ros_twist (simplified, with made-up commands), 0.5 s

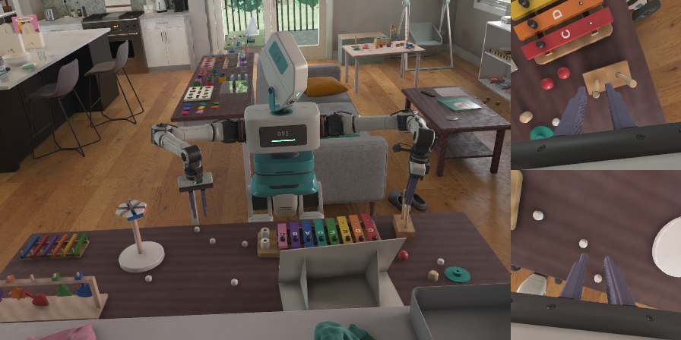R 440 -349 889, 0 0 -100, 19 -98 0, 29. L 452 458 915, -4 -13 -99, -97 25 0, 34. Base. Camera 1961 -49 1830, -89 -4 -45, -1 100 -7

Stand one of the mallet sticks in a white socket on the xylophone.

right_twist: {linear: {x: 0.000, y: 0.000, z: 0.000}, angular: {x: 0.00, y: 0.00, z: 0.00}}
right_gripper: {position: 0.029}
left_twist: {linear: {x: 0.000, y: 0.000, z: -0.084}, angular: {x: 0.00, y: 0.00, z: 0.00}}
left_gripper: {position: 0.034}
cmd_vel: {linear: {x: 0.000, y: 0.000}, angular: {z: 0.000}}
